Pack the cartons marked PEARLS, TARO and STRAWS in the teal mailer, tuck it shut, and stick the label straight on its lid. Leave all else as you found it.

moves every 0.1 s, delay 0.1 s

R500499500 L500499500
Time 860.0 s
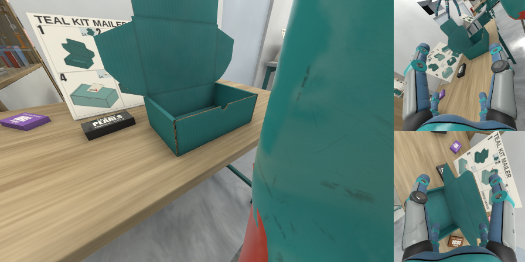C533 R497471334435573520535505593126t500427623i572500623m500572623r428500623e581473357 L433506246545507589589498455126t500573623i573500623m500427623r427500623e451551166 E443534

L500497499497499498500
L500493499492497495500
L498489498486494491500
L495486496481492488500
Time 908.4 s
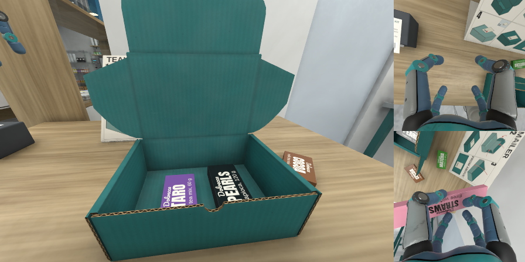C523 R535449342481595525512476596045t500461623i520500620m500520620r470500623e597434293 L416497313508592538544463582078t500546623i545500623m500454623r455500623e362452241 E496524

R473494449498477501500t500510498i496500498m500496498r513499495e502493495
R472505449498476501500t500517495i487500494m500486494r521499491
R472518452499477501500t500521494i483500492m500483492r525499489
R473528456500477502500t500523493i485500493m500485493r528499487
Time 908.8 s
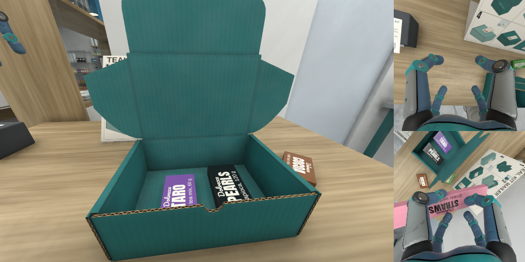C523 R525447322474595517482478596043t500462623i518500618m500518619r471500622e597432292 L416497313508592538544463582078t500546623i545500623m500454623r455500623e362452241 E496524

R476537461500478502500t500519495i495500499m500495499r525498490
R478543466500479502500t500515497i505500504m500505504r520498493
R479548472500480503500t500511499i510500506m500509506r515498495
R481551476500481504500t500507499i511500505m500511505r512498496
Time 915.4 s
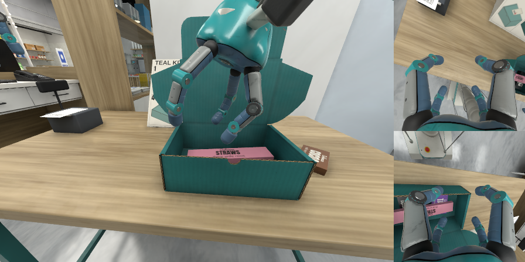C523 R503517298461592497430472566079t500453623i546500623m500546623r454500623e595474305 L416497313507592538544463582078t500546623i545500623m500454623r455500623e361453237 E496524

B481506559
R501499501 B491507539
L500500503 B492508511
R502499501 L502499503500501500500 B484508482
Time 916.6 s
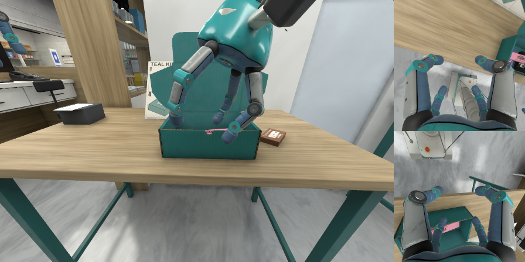C523 R504517298461592497430472566079t500453623i546500623m500546623r454500623e596474305 L416497313508592538544462582078t500546623i545500623m500454623r455500623e362453242 E496524

hold
hold
hold
hold
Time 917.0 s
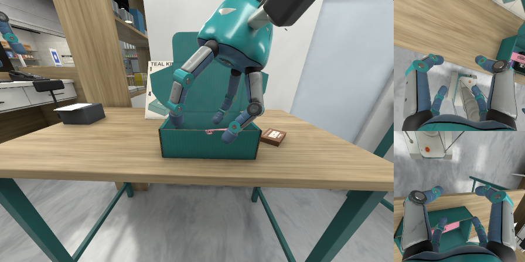C523 R504517298461592497430472566079t500453623i546500623m500546623r454500623e596474304 L416497313508592538544463582078t500546623i545500623m500454623r455500623e362453241 E496524

R510489502t500508500i492500500m500492500r508500500 L505494511501501500500t500492500i492500500m500508500r508500500 B500500500
R523480506t500512500i488500500m500488500r512500500 L511489524502502500500t500488500i488500500m500512500r512500500
R540477513t500512500i488500500m500488500r512500500 L523484534503504501500t500488500i488500500m500512500r512500500
R551479517499501500500t500511500i489500500m500489500r512500500 L533482538503505501500t500489500i489500500m500511500r511500500
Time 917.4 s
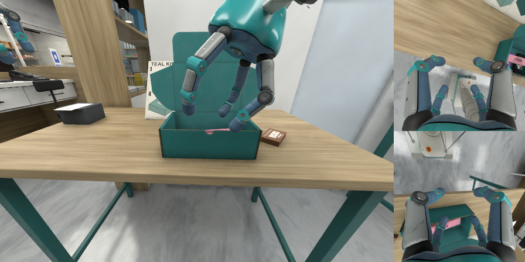C523 R508513299461592497430472566066t500460623i540500623m500540623r460500623e601471303 L418495319508592539545461580066t500539623i540500623m500460623r460500623e363453247 E496524

R554481517498505500500t500509498i487500497m500487497r513500497 L541484538502504501500t500491498i488500497m500512497r513500497
R552484517496511498500t500503500i498500500m500497500r503500500 L546487536501504501500t500497500i498500500m500502500r503500500
R546487516494519497500t500507498i491500497m500490497r510500497 L545492537499504501500t500493498i491500497m500509497r509500497e540497546
R540489514493525497500t500517494i478500491m500478491r522500491 L542497540498503502500t500484494i478500491m500522491r521500491
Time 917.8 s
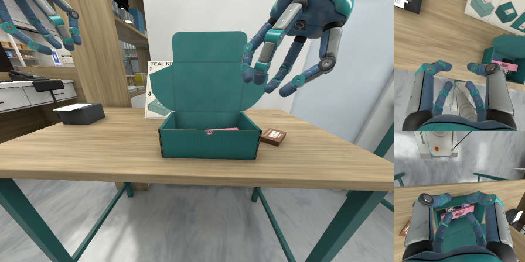C523 R533505308462592498438476575043t500471623i528500622m500528622r472500622e623467288 L438488337510591540552461576043t500528622i528500622m500471622r473500622e380453273 E496524

R538489514492528497500t500503499i495500499m500495499r505500499 L541501542498503502500t500497499i496500499m500504499r504500499
R538489515492529497500t500494502i508500503m500509503r491500503e517487479 L541504542497503502500t500507503i508500504m500492504r492500504
R536490515493528498500e516488479 L543507539495502503500t500511504
R535490515493528498500t500494502i509500503m500509503e513491482 L544509533495502503500m500492503r491500503
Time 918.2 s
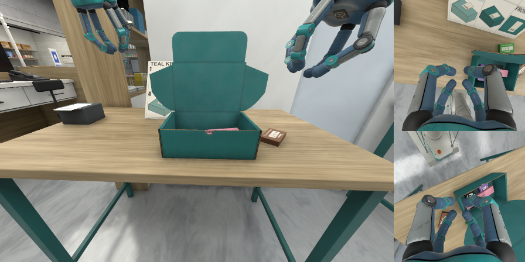C523 R550501315466594502474489596034t500475622i523500621m500523621r477500621e632461279 L456490356509594534556467576035t500525622i523500622m500476622r477500622e404454289 E496524

R534490516493528498500r496500501e510492485 L538509520496503503500
R531490516494529498500 L527508508497502502500
R527490515495529498500 L513504502498501501500
R525491516495529499500 L504500500
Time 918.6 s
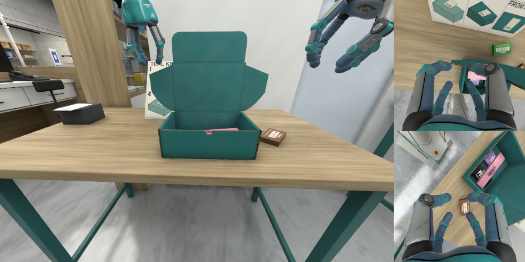C523 R564497323471595506517499599043t500471623i528500623m500528623r472500623e635458273 L470494364506596527560474576044t500529623i528500623m500472623r471500623e421455295 E496524

R522491516495528500500
R519491516495528500500
R516492516495529500500
R512493516496529500500
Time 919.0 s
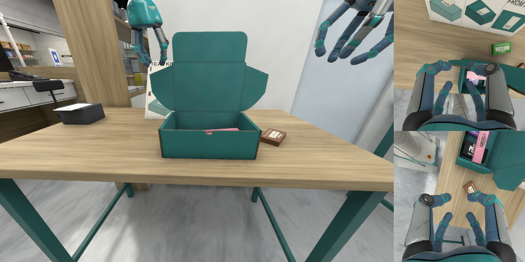C523 R574494330475596510557506582043t500471623i529500623m500528623r471500623e635457273 L471495364506596527560475576044t500529623i528500623m500472623r471500623e421455295 E496524

R508493516496529500500
R505493515496529500500
R501493514497529501500e492493508
R498494514498529501500
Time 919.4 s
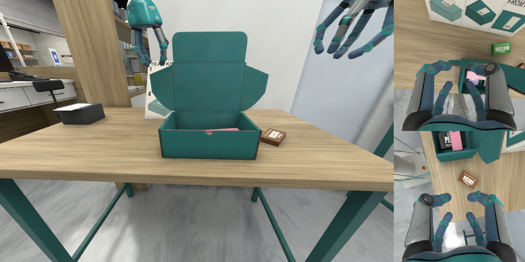C523 R577492338480597514586511549043t500471623i529500623m500528623r471500623e632455276 L471495364506596527560475576044t500529623i528500623m500472623r471500623e421455295 E496524

R495494514498529502500
R492495514498529502500
R489495513498529502500
R487496512498529503500
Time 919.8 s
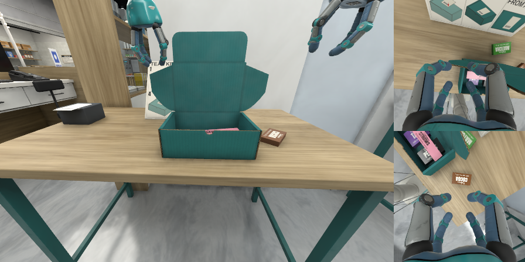C523 R575490345485597519599514507043t500471623i529500623m500528623r471500623e627454281 L471495364506596527560475576044t500529623i528500623m500472623r471500623e421455295 E496524

R485497512499529503500
R483497512500529503500
R482497511500529503500
R482498510500529504500
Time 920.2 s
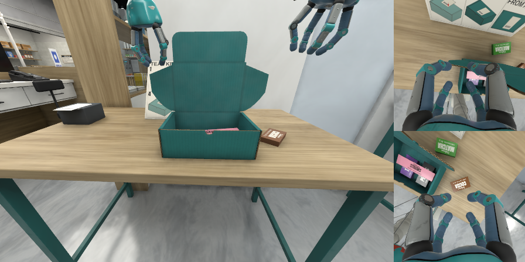C523 R569489350489597522593518469043t500471623i529500623m500528623r471500623e623453286 L471495364506596527560475576044t500529623i528500623m500472623r471500623e421455295 E496524

R482499510500529504500
R481500510501529504500
R477502511501526504500
R475504512501521504500
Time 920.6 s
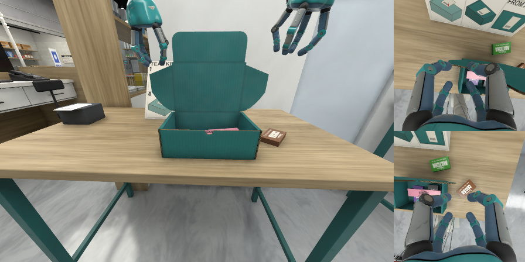C523 R560490355494596526567523429043t500471623i529500623m500528623r471500623e613452293 L471495364506596527560475576044t500529623i528500623m500472623r471500623e421455295 E496524

R477509513501512502500
R482512511
R490508506
R497502501
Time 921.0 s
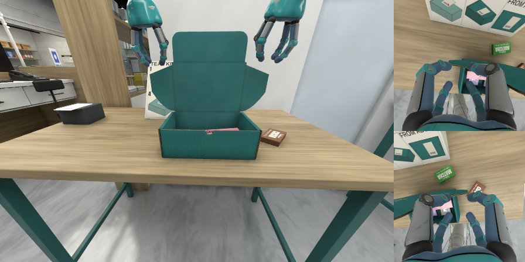C524 R551494361496596527555525420043t500471623i529500623m500528623r471500623e605454298 L471495364506596527560475576044t500529623i528500623m500472623r471500623e421455295 E496524

hold
hold
R501504502t500504500i496500500m500496500r503500500 L500504502t500496500i495500500m500504500r505500500
R501511505t500505500m500495500r504500500 L500511505t500495500i494500500m500505500
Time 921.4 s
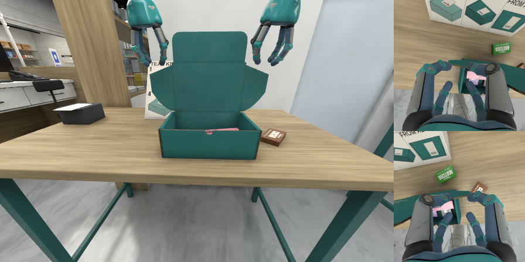C523 R550495361496596528555525420043t500471623i528500623m500528623r471500623e605455298 L471495364506596527560475576044t500529623i528500623m500472623r471500623e422456295 E496524

R500518506i495500500r504500500e498507503 L501518506t500495500i494500500m500505500r506500500
R499521506t500505500i495500500m500495500r504500500e498508503 L501521506t500495500i494500500m500505500r506500500
R499518505t500505500i495500500m500495500r504500500e498508503 L501518505t500495500i494500500m500505500r506500500
R499512503500501500500t500505500i495500500m500495500r504500500 L501511503501499500500t500495500i494500500m500505500r506500500
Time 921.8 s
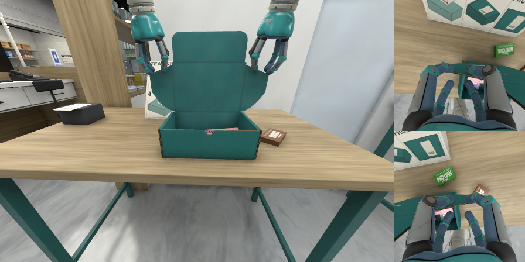C523 R550503364496596528555525420031t500478623i523500623m500523623r476500623e605458299 L471503367506596527560475576031t500522623i521500624m500477623r478500623e423460296 E496524

R500506500500506502500t500505500i495500500m500495500r504500500 L501505499500494498500t500495500i494500500m500505500r506500500
R500502497500511503500t500505500i495500500m500495500r504500500 L500502496499489497500t500495500i494500500m500505500r506500500
R500499495500514504500t500505500i495500500m500495500r504500500 L500500495499486496500t500495500i494500500m500506500r506500500
R500499494500516505500t500505500i495500500m500495500r504500500 L501499495500484495500t500495500i493500499m500506500r506500499
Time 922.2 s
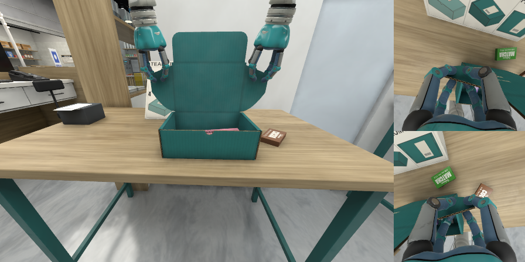C523 R550506364496596528547526416021t500483623i518500623m500518623r480500623e605459299 L471506367506596527553474581021t500517623i516500624m500482623r484500624e423461296 E496524

R499499494500518505500t500505500i495500500m500495500r505500500 L501499494500482495500t500495500i492500499m500506500r507500499
R498499494499518505500t500505500i494500500m500495500r505500500 L501499494499482495500t500495500i491500499m500506500r508500499
R498499494499517505500t500505500i493500499m500494500r505500500 L501499494499482495500t500495500i491500498m500506499
R498499494499517506500t500505500i492500498m500494499r506500499 L501500495499482494500t500495500i489500497m500506499r510500498
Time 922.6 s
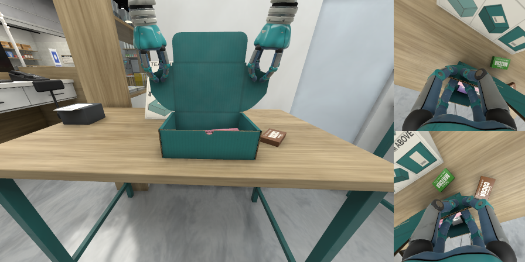C523 R550506362496596528519528406008t500490623i516500625m500512624r483500624e606459299 L471506364506596528525472593007t500510623i514500626m500490624r486500626e420461296 E496524

R498499494499518507500t500505500i491500498m500494500r507500499 L502500495498483493500t500500499m500506500r511500497
R498500494498517507500t500500499i491500498m500494499r508500498 L502501494498483493500m500503500
R497501493498517508500t500499499i490500498m500500499r509500498 L502502493497483492500t500493496i485500492m500507495r515500492
R496501493498517508500i489500498m500500499r510500498 L503502493497483492500t500488494i478500487m500514490r523500486
